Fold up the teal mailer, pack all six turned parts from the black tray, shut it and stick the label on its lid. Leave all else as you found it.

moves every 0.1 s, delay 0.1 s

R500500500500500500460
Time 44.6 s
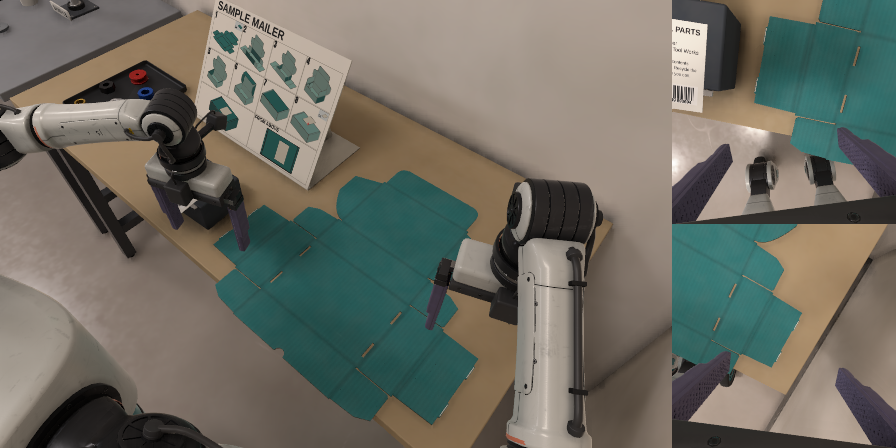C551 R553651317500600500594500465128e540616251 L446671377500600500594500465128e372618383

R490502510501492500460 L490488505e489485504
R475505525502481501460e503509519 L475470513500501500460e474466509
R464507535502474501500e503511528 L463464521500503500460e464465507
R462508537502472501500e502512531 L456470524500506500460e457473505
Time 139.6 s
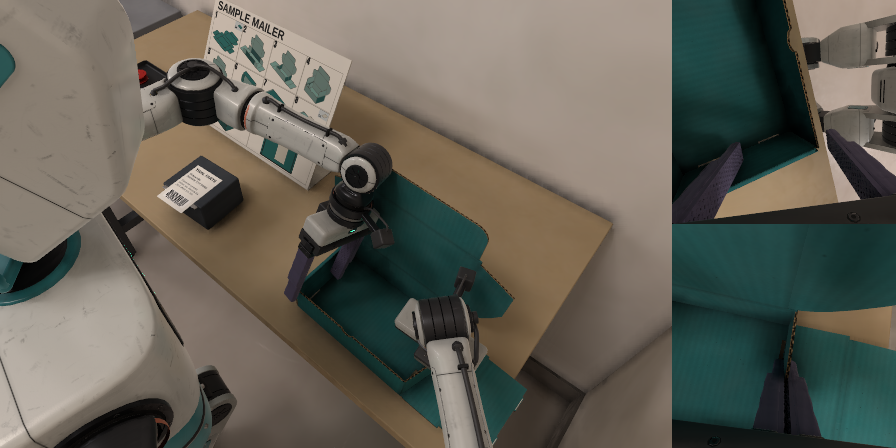C551 R548698332517595526578503438002e537636240 L493683358467592481430463439102e449614404

L495500506502498503500
L495500506
hold
hold
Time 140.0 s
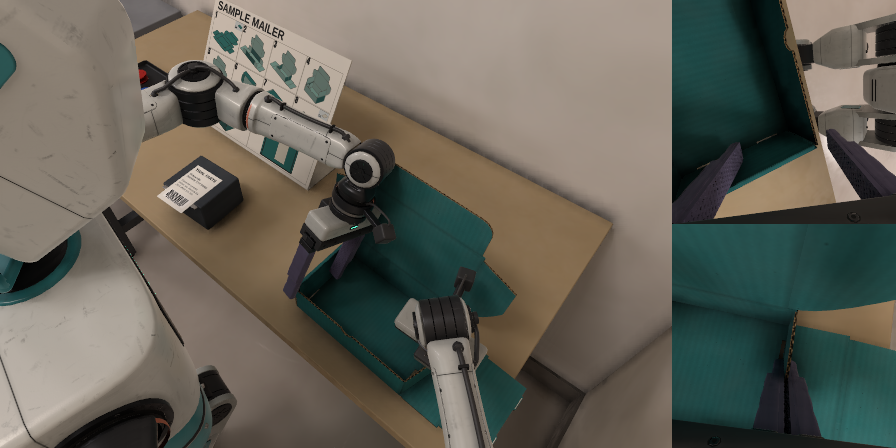C551 R548698332517595526578503438002e537636240 L493683358466592479430461440102e448614404

L496500509501502508493
L497499512498506512479
L499500512497506513500
L501502511498504511500
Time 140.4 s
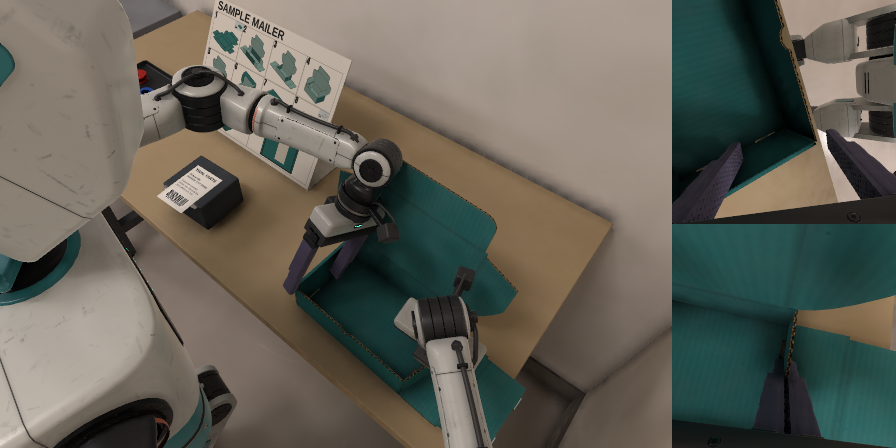C551 R548698332517595526578503438002e537636240 L493682359459589478429454446102e451615401

L501502509500501508500
L496501505502499505500
L496504504505498499500e496493507
L495506504507497495500e490492515
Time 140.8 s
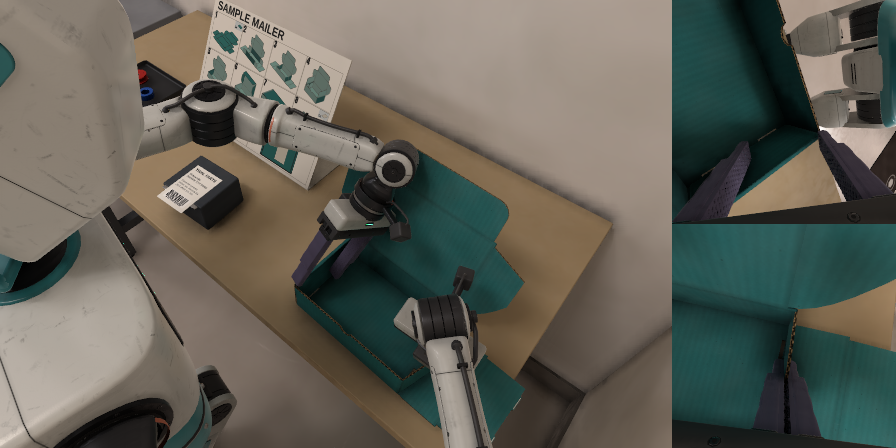C551 R548698332517595526579503438002e537636240 L494683361453585478430448451083e454616398

L495508504508497495500
L496510504507497497500
L496512503506497499500
L496515503506498499500
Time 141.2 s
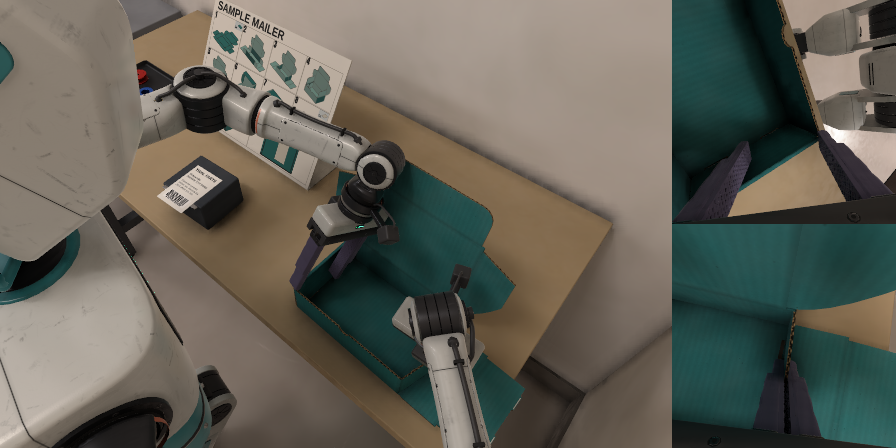C551 R548698332518595524579501439002e537636241 L494684361461590482426457448082e451614401

L496517503
L497516504
L498515505
hold
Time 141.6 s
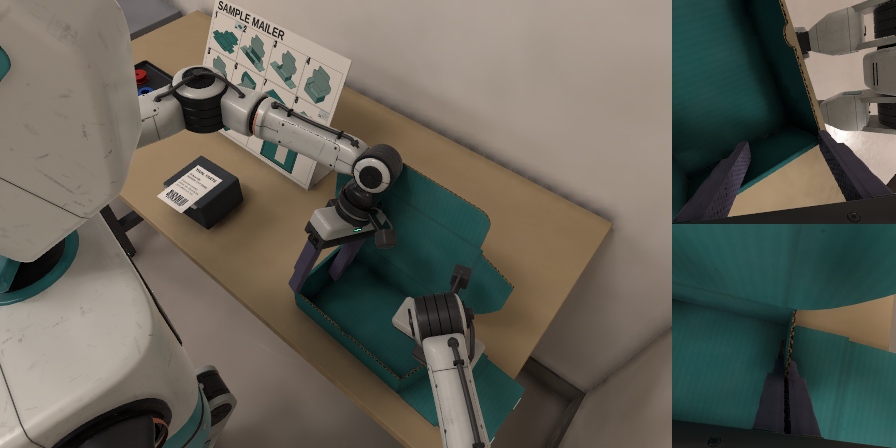C551 R548698332518595525579501439002e537636241 L493685361462591483426459447082e451615401

hold
L499508507501499505500
R505517491 L499501508497500511500
R505518491 L499497509496500511500
L498497508497499510488
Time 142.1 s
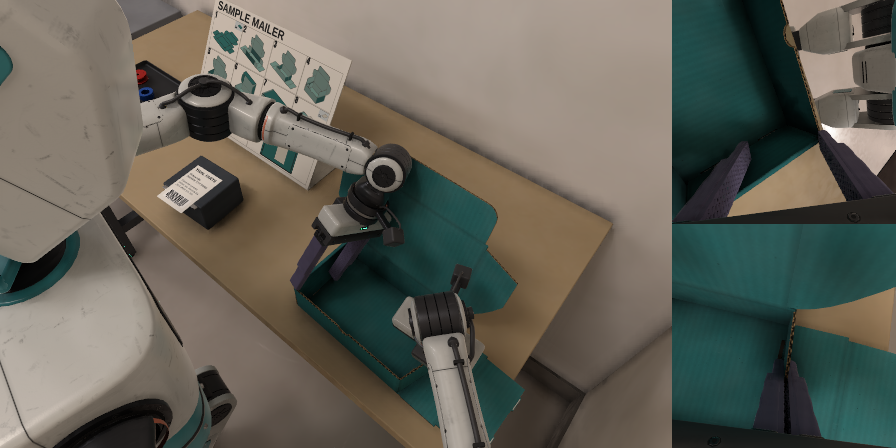C551 R548698332518595524579501438002e537636241 L494684361454586479429450451083e453616398

L499499509498500510500
L499501509498501510500
L498502508500500508500
L495502506
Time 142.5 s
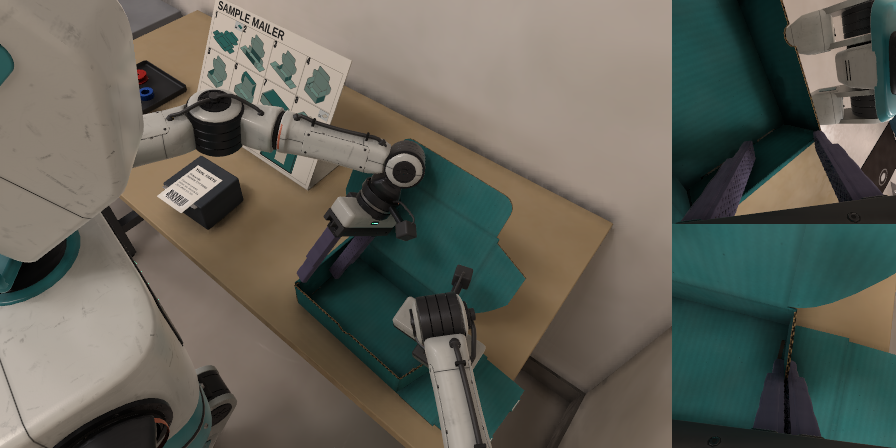C551 R548698332518595525579502438002e537636241 L495683363447581475432442456072e458619391

L494505505504498501500
L493507505507497497500
L493509505507497497500
L493512506507497498500e491497513
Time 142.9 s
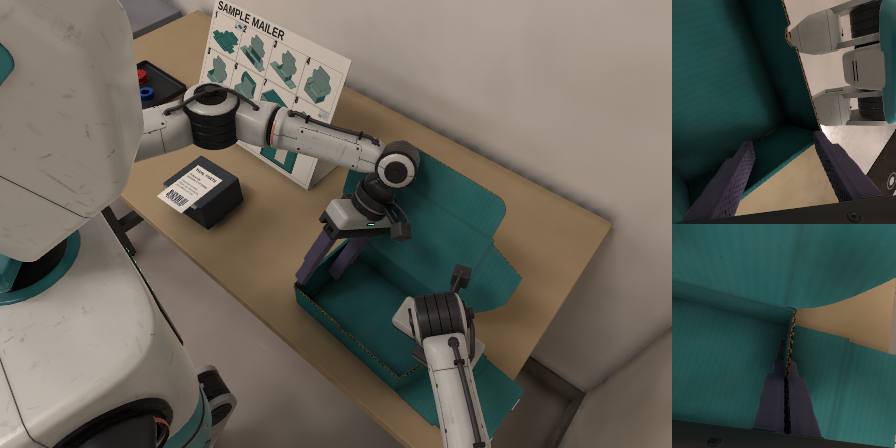C551 R548698332518595524579501439002e537636241 L495684363453585477429448453072e454617396

L493516506507498499500e493500509
L492520506507498499500e494503508
L492523506507498499500
L492524506507498499500
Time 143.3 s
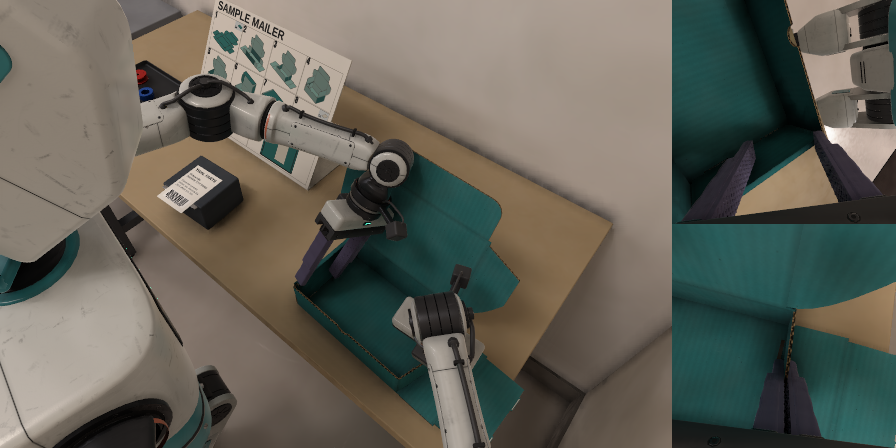C551 R548698332518595525579501439002e537636241 L495685363456587478428451451072e453616398

hold
hold
hold
hold
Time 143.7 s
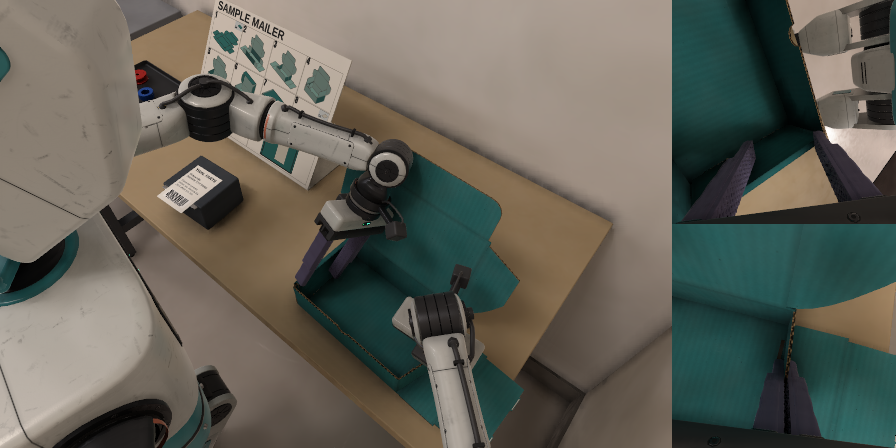C551 R548698332518595525579501439002e537636241 L495685363456587478428451451072e453616398

hold
hold
hold
R502516495 L498511504503501505500
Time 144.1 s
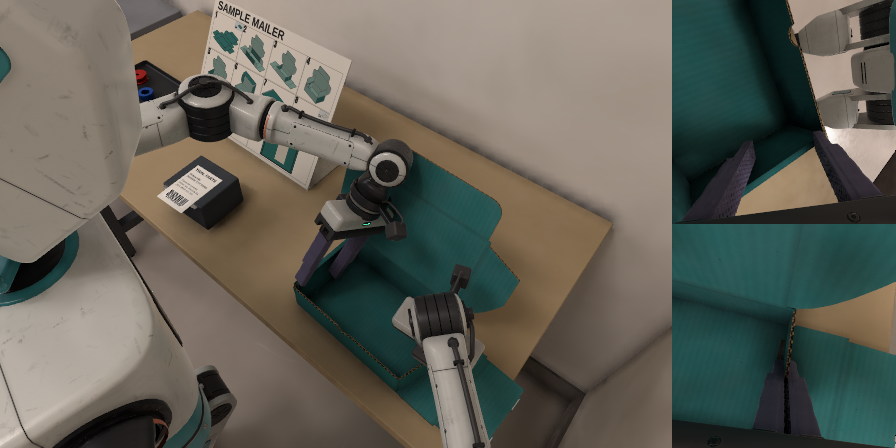C551 R548698332518595525579501439002e537636241 L495685363456587478428451451072e453616398

R499514498 L504499502500502510490
R498514500 L506491502503498502500
L505486500508493490500
L504486501511489484481
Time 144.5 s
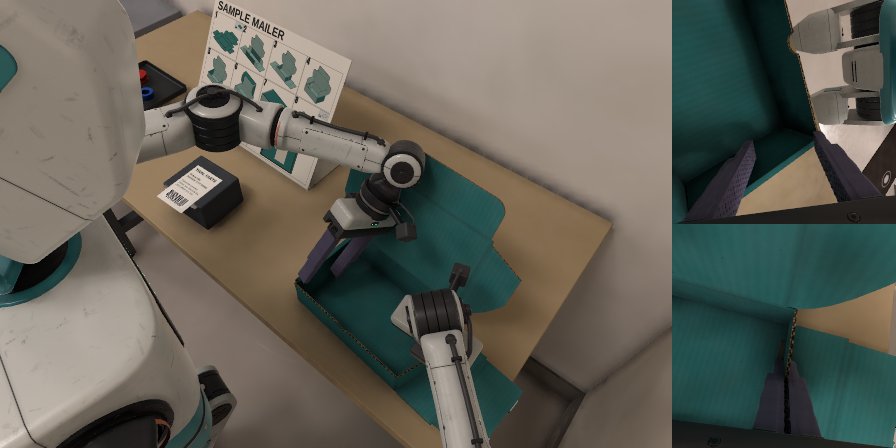C551 R548698333519595523578500437002e538637242 L496681363455587480430452447065e454614397

Re499504502 L504487500512483483500e474474533
L504487501512476483500e475473528
L503490503512471486500
L502493504510468490500
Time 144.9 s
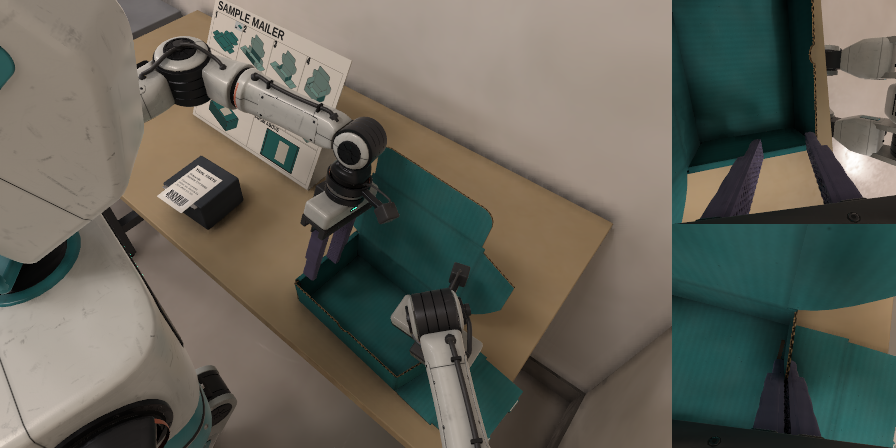C551 R548698333519595523578500437002e538637242 L497676363484598489444482419052e443604409

L501496504508466493500
L500498505507466495500
L500499505507466496500e494488503
L500500505506465496496e495485501
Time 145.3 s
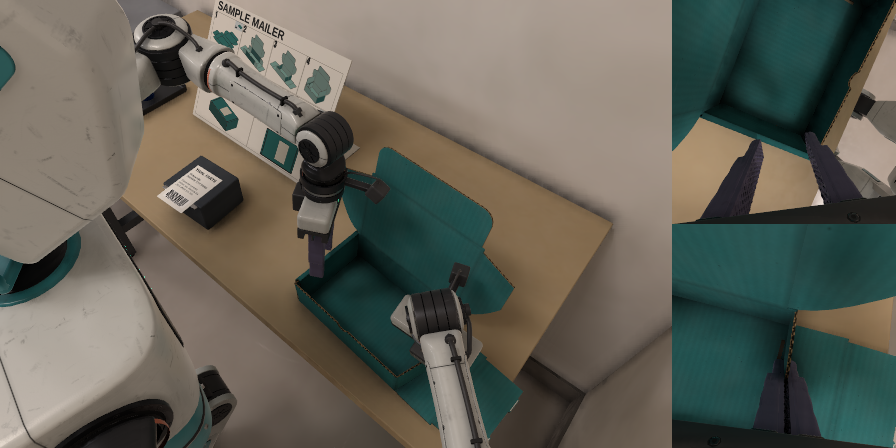C551 R548698333519595523578500437002e538637242 L497674365497600495485495401052e439600412

L500502504505464496500
L500503505504464496500
L501506504503465497506
L501509504501465497500
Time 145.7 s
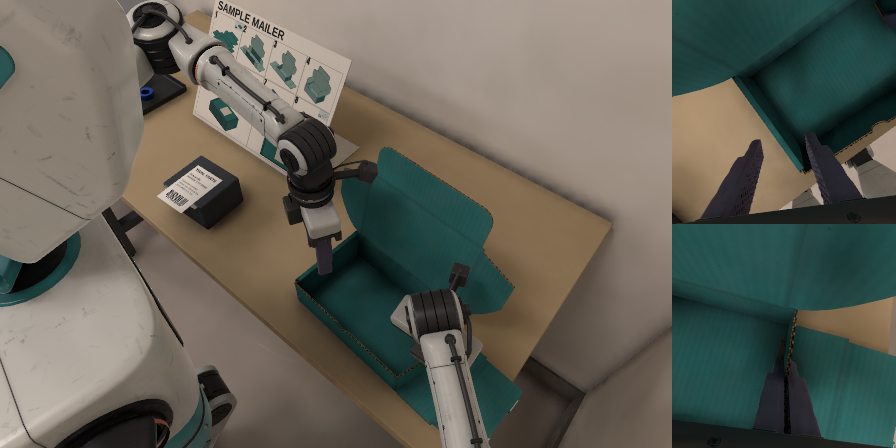C551 R548698333519595523578500437002e538637242 L496675367504600504544502410052e438595412

L501520503500470497500
L501533502500478498460
L501537501500487499460e506513498
R499513499498500501526 L501534501500495499460
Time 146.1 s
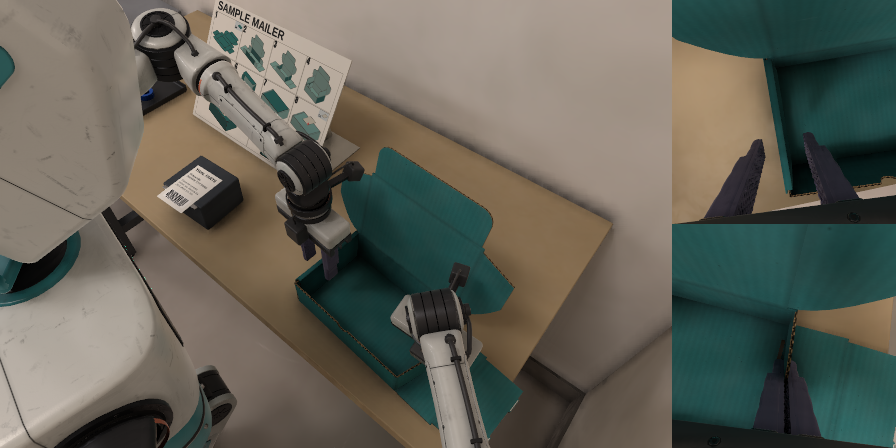C551 R548698333519595523578500437002e538637242 L496686368505600506572500431048e439599412

R499512499 L501522501
R499510499 L501509501
R498509500 L501502500500500500473
R496508501
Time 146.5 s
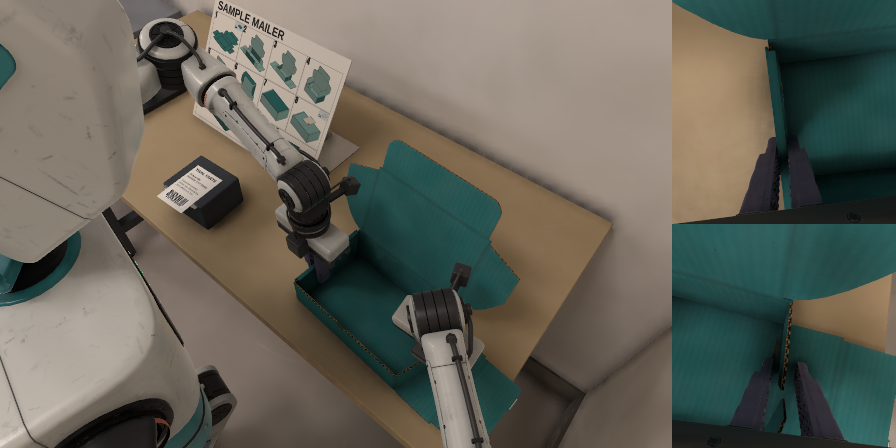C551 R548698332520596522578499437026e538636242 L496692368506600507572500431010e439602412

R492490497 L503501498500500500500
R488464491499499501529
R494446485500493501500
R499447480499483503500
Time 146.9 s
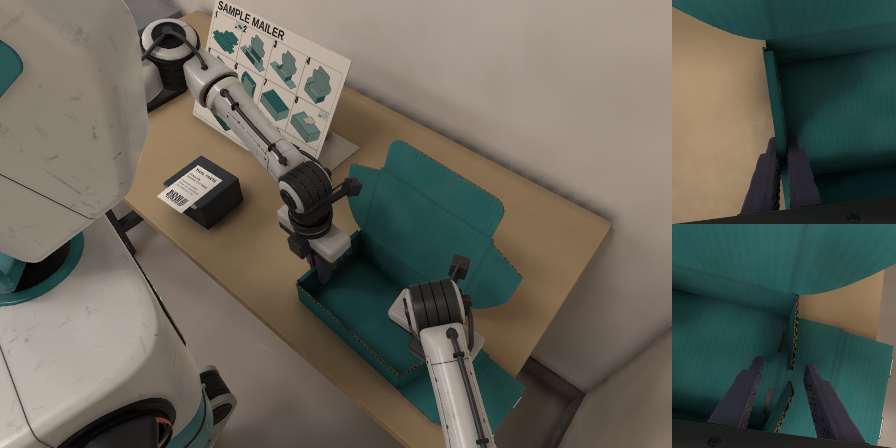C551 R545687330518596522579499439055e538634241 L496692368506600506572500431009e440602412

R507459478498475504500 L498501502
R513474479498469505500 L495501505
R517486479499466504500 L492501508
R520493480500465503500e497490488 L492501508
